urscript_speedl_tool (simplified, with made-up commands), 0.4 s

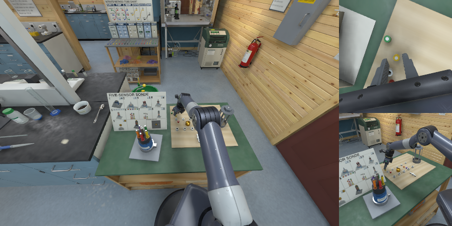R 60 724 633, -20 95 23, 75 0 66, 32. Base. Head 33 49. Camera 774, 0 75 66, 100 0 0

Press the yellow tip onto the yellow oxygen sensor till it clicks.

speedl(in_tool([0.000, -0.004, 0.002, 0.00, 0.00, 0.00]), a=5)
rq_move(182)
set_base([0.000, 0.000, 0.000])
set_head([0.00, 0.00])
